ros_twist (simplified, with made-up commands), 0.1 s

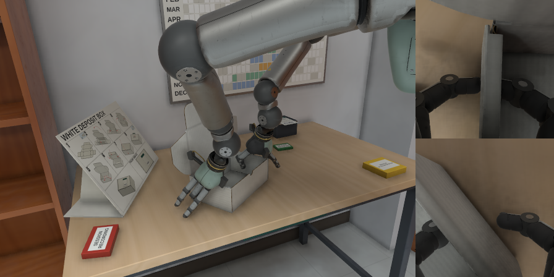R 541 -117 36, 39 -18 -90, -55 -83 -8, 35, tips 0 -33 138, 23 98 133, 0 19 133, -23 98 133. L 585 133 19, 49 -1 -87, -1 -100 1, 5, tips 0 12 127, 23 -78 145, 0 -10 129, -23 -89 140. Base. Camera 46 733 511, 59 -73 -35, -79 -62 -6

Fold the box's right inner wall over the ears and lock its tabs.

right_twist: {linear: {x: 0.026, y: -0.004, z: -0.022}, angular: {x: -0.08, y: -0.03, z: 0.35}}
right_gripper: {position: 0.042}
right_thumb: {thumb_x: 0.000, thumb_y: -0.025, thumb_z: 0.010}
right_index: {index_x: 0.000, index_y: 0.016, index_z: -0.023}
right_middle: {middle_x: 0.000, middle_y: 0.012, middle_z: -0.002}
right_ring: {ring_x: 0.000, ring_y: 0.000, ring_z: 0.000}
left_twist: {linear: {x: 0.000, y: 0.000, z: 0.000}, angular: {x: 0.00, y: 0.00, z: 0.00}}
left_gripper: {position: 0.000}
left_thumb: {thumb_x: 0.000, thumb_y: 0.000, thumb_z: 0.000}
left_index: {index_x: 0.000, index_y: 0.000, index_z: 0.000}
left_middle: {middle_x: 0.000, middle_y: 0.000, middle_z: 0.000}
left_ring: {ring_x: 0.000, ring_y: 0.000, ring_z: 0.000}
cmd_vel: {linear: {x: 0.000, y: 0.000}, angular: {z: 0.00}}
